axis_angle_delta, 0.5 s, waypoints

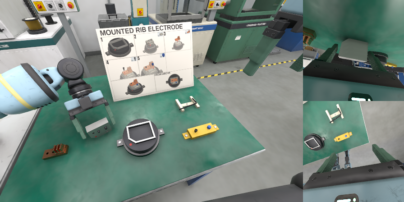R 397 -310 267, 0 0 -100, 0 -100 0, 110. L 455 141 33, -61 -28 -74, 42 -91 -1, 92. Base. Head -8 46. Camera 215 -12 394, 69 -10 -72, -15 -99 0

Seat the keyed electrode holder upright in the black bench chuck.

left position: -0.2 -0.1 0.0; rotation: 0.44 -0.90 0.00 30.3
base: 0.0 0.0 0.0
